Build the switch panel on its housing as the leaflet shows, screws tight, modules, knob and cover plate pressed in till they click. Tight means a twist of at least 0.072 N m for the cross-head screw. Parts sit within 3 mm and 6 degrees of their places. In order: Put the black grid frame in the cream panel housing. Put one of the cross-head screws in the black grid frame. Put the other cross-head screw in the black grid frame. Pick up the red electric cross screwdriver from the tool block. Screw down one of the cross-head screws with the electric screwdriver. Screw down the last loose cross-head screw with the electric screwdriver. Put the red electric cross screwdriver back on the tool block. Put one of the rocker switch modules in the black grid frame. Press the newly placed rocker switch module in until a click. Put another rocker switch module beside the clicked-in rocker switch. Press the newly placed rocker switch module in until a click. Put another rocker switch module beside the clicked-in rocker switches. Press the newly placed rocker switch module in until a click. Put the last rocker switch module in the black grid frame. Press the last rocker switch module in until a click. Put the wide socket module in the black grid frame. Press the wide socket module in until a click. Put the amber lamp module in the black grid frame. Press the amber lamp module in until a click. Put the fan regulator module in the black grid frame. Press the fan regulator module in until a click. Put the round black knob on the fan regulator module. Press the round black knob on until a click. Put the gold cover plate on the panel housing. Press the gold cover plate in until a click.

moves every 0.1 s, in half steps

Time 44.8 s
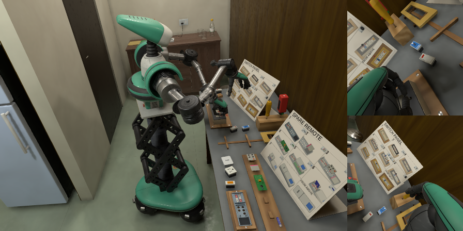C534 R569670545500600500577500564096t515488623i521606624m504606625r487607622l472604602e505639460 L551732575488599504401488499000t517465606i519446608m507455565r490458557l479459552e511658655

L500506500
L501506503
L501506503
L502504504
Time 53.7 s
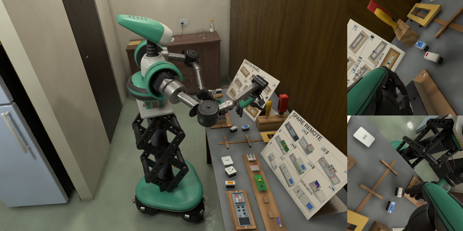C534 R588702534541587528409536521096t515488623i521606624m504606625r487607622l472604602e523657475 L552731577503597523400503499000t518465606i519446609m507455565r490458557l479459552e514657647

R511516497511564516500
R512518496509562515500
R512516496509560515500
R509514496510558514500
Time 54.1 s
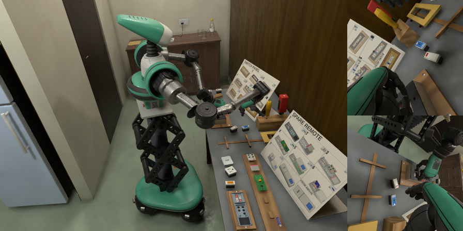C534 R590705533540590515425523562096t515488623i521606624m504606625r487607622l472604602e520657473 L552731577503597523400503499000t518465606i519446609m507455565r490458557l479459552e514657647

R508512498509548512500
R506510499506536509500
R503504499504522505500
hold
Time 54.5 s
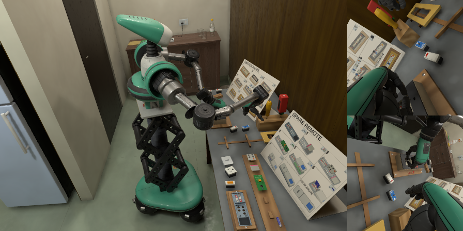C534 R591707532537592508443516581096t515488623i521606624m504606625r487607622l472604602e518657471 L552731577503597523400503499000t518465606i519446609m507455565r490458557l479459552e514657647

hold
R500500500
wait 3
R501498503
hold
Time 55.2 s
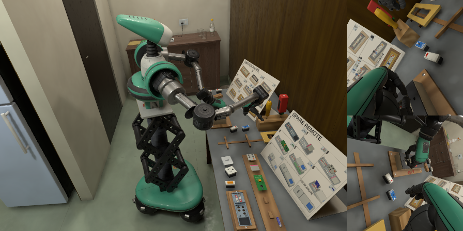C534 R591707532537592508444515581096t515488623i521606624m504606625r487607622l472604602e518657471 L552731577503597523400503499000t518465606i519446609m507455565r490458557l479459552e514657647

hold
hold
L499500502487500499500e495496523
L496502502471502498500
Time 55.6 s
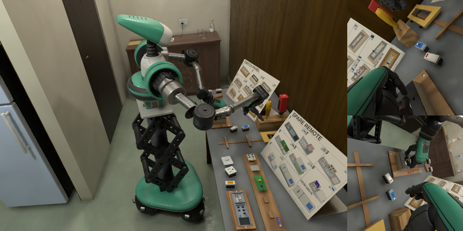C534 R592707532537592508444515581096t515488623i521606624m504606625r487607622l472604602e518657471 L552731577504599517400504499000t518465606i519446609m507455565r490458557l479459552e514657648

L496502502464502497500
L493502503464502497500t500496498i501504497
L494502501464502497500
L496502502466502498500
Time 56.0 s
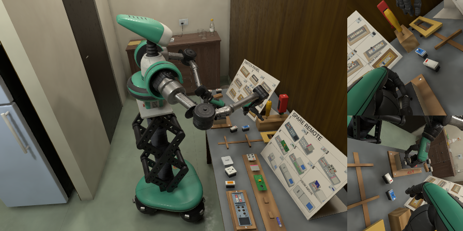C534 R591707533537592508444515581096t515488623i521606624m504606625r487607622l472604602e518657471 L552732576506599492400506499000t517465606i519446608m507455565r490458557l479459552e509659660

L497502501479502499500
hold
hold
hold
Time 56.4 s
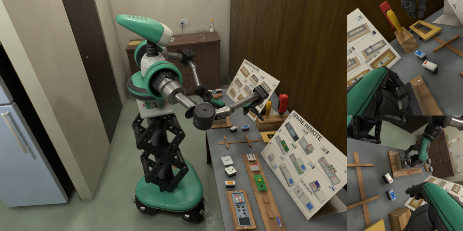C534 R591707533537592508444515581096t515488623i521606624m504606625r487607622l472604602e518657471 L551732576506599486400506499000t517465606i519446608m507455565r490458557l479459552e507661664

L500498500495500504500e501494506
L502498501488500509500e497494512
L504498500484500511500
R500498500 L504498500485500512500
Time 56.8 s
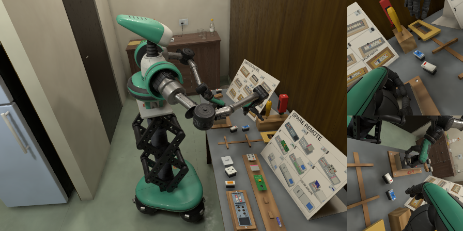C534 R592707533537592508444515581096t515488623i521606624m504606625r487607622l472604602e518658471 L552732576500597478400500499000t517465606i519446608m507455565r490458557l479459552e506660666

L502500501490500508500
L500500500
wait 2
L500500500
L498502499
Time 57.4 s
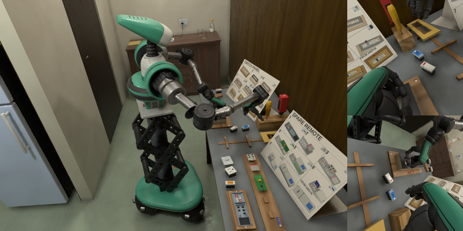C534 R591707533537592508444515581096t515488623i521606624m504606625r487607622l472604602e518658471 L552732575498597475400498499000t517465606i519446608m507455565r490458557l479459552e505660667

hold
L500504500
L500504500
L500504500
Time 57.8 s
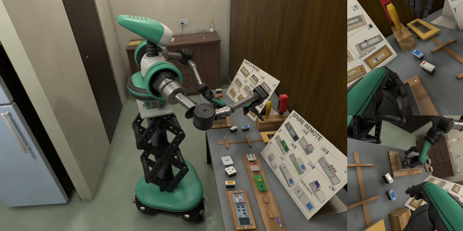C534 R591707533537592508444515581096t515488623i521606624m504606625r487607622l472604602e518658471 L552733575498597475400498499000t517465606i519446608m507455565r490458557l479459552e505661667

L500504500
hold
L497502501
hold
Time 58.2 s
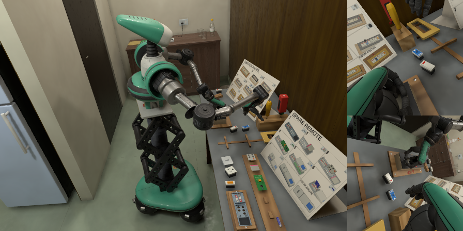C534 R591707533537592508444515581096t515488623i521606624m504606625r487607622l472604602e518658471 L552733575498597475400498499000t517465606i519446608m507455565r490458557l479459552e505661667

hold
hold
L500500500
L500502500
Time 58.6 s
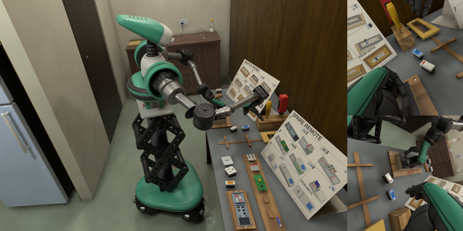C534 R591707533537592508444515581096t515488623i521606624m504606625r487607622l472604602e518658471 L552733575498597475400498499000t517465606i519446608m507455565r490458557l479459552e505661667

L500504500
L500506500
L500506500
Lt501497499i501503499
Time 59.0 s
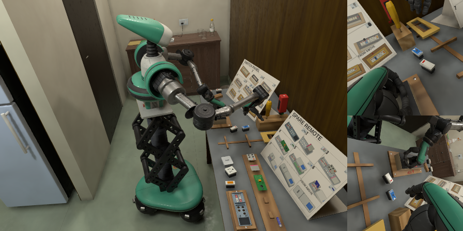C534 R591707533537592508444515581096t515488623i521606624m504606625r487607622l472604602e518658471 L552735575498597475400498499000t518465606i519446608m507455565r490458557l479459552e505662667

Lt500499500i500501500
L498500499t500501500i500499500
Lt500502500
Lt500503500i500497500
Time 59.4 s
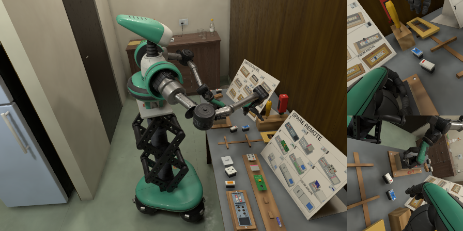C534 R591707533537592508444515581096t515488623i521606624m504606625r487607622l472604602e518658471 L552735575498597475400498499001t518466606i519445608m507455565r490458557l479459552e505662667

Lt500503500i499497500
Lt500505501i499493500m500500502r500501502l500501501
Lt500503500m500501505r500502503l500502503
Lt500501500m499501507r500502504l500501502
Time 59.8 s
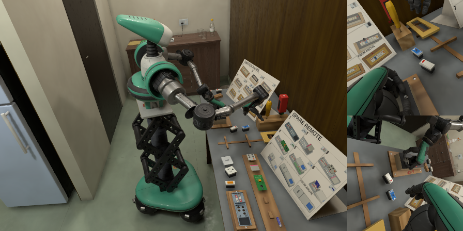C534 R591707533537592508444515581096t515488623i521606624m504606625r487607622l472604602e518658471 L552735575498597475400498499008t517470606i518438608m507456568r490459560l478460554e505662667

Lr500502504l500500502
Lt500499500m500500504l500500502
Lr500500502
Lr500500502l501500502
hold
Lr500500502l500500502
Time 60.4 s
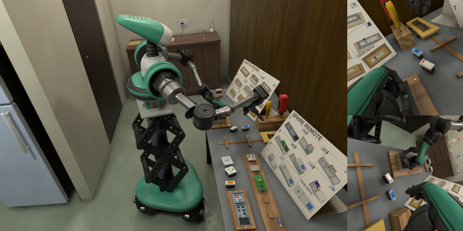C534 R591707533537592508444515581096t515488623i521606624m504606625r487607622l472604602e518658471 L552735575498597475400498499007t517469606i518437608m507457574r490461565l478460558e505662667

Lr500499501
Rr500499500 Lr500499501l500500501
Ri501500500m501500500r500480501l501492504
Ri502500500r501448487l503463506
Ri502500500m502500500r502439457l507439486 Ll501501501
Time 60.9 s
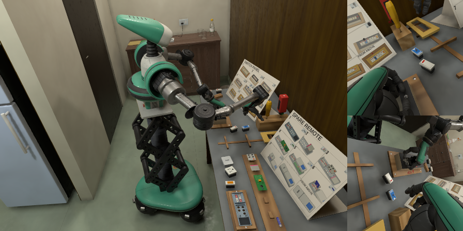C534 R591707533537592508444515581096t515488623i523605624m505606625r488565615l474577609e518658471 L552735575498597475400498499007t517469606i518437608m507457574r490460566l478460559e505662667

Rr502461448l506449460
Rr502488463l504476457
Rr501499489l500497472
Rr500500498l500500492
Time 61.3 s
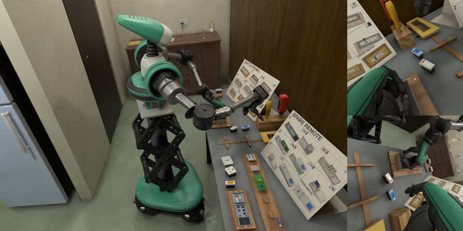C534 R591707533537592508444515581096t515488623i523606624m506606625r490540570l479539562e518658471 L552735575498597475400498499007t517469606i518437608m507457574r490460566l479461560e505662667

R497500501498496499500t500502501i500494501m500497500r500500497l500501496
R491496504498484499500t500508501i500489501m500492500 L500494500
R484492507496468500500t500511501i501486500m500488500 L500488500
R478490512496454500500t500513501i501490500m500488500 L500482500
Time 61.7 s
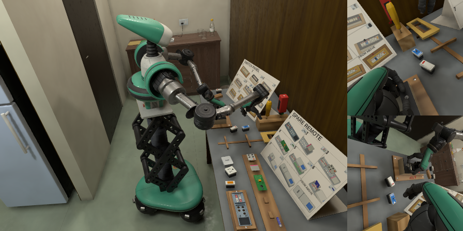C534 R589706534537592512432517571081t515498624i524591625m506596625r490540566l478539560e519658472 L552733575498597475400498499007t517469606i518437608m507457574r490460566l479461560e505662667

R474490515494444499500t500505500i500495500m500495500 L500476500
R472488515491438499500t500505500m500495500 L502466501e504478505
R470488514491436499500t500504500i500497500m500498500 L501458506e504472509
R469486516493436500500t500519500i499490500m500491499r500500498l500500498 L496458526503500499500e493470526
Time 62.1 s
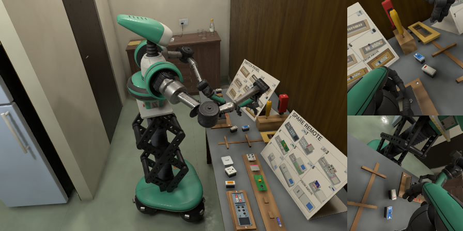C534 R583704537530593523409521535068t515505625i524587625m506590625r490540566l478539560e523658476 L552726576498597475400498499007t517469606i518437608m507457574r490460566l479461560e505658668

R469488516493436500500t500503500i500499500m500498500r500500499l501500500 L489462552504502500500e480468547
R472486518491438499500t500497500i500504500r500500501 L484454579507504500500e465456568
R472488518491438499500r500500501e526488523 L482446597507506500500e448448581
R474484519491436499500i500502500e526470519 L481440606507506500500e434444584
